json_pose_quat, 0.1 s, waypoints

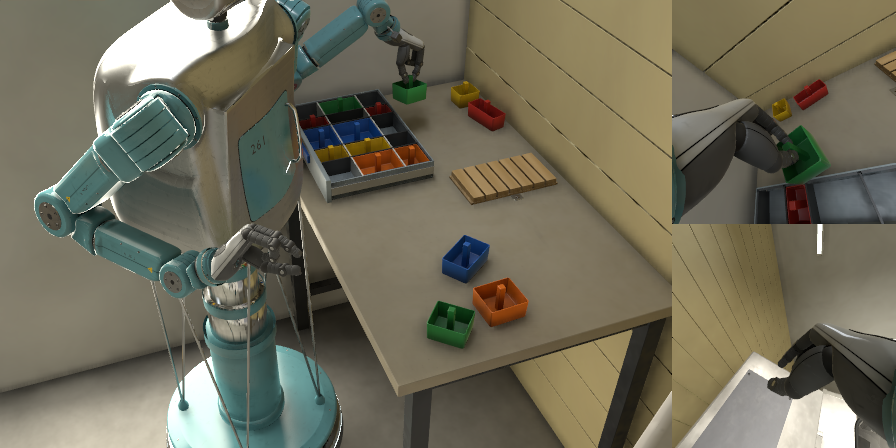R 307 -268 291, 99 1 -11, 11 0 99, 11, tips 15 28 125, 15 65 126, 6 43 74. L 207 621 155, 6 -12 -99, -49 -87 7, 2, tips 15 -34 124, 17 -57 125, 7 -45 63. Base. Camera 756 -1087 1107, -32 71 -62, 92 39 -3
{"right": {"position": [0.307, -0.268, 0.291], "rotation": [0.470, 0.525, 0.527, 0.475], "gripper": 0.011, "thumb": [0.015, 0.028, 0.125], "index": [0.015, 0.065, 0.126], "middle": [0.006, 0.043, 0.074]}, "left": {"position": [0.207, 0.621, 0.155], "rotation": [0.048, 0.965, -0.253, 0.046], "gripper": 0.002, "thumb": [0.015, -0.034, 0.124], "index": [0.017, -0.057, 0.125], "middle": [0.007, -0.045, 0.063]}, "base": [0.000, 0.000, 0.000]}

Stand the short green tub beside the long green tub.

{"right": {"position": [0.308, -0.268, 0.291], "rotation": [0.466, 0.527, 0.531, 0.471], "index": [0.015, 0.066, 0.125], "middle": [0.006, 0.043, 0.073]}, "left": {"position": [0.165, 0.632, 0.155], "rotation": [0.054, 0.994, -0.065, 0.067], "gripper": 0.000, "thumb": [0.016, -0.043, 0.121], "index": [0.017, -0.048, 0.122]}}
